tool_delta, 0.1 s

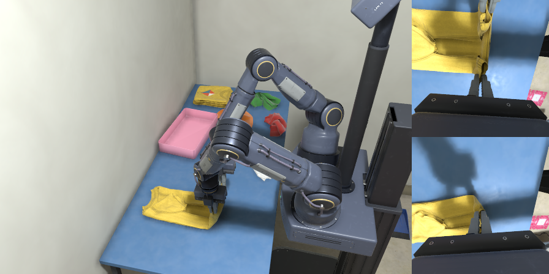R 34 1048 1069, 5 100 -8, 96 -7 -27, 4. L -4 1049 932, 9 99 7, 96 -7 -27, 5. Base. Camera 1159, -2 60 80, 100 3 0

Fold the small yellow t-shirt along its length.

R498479483495500500497 L502479483495500500501 B500500500
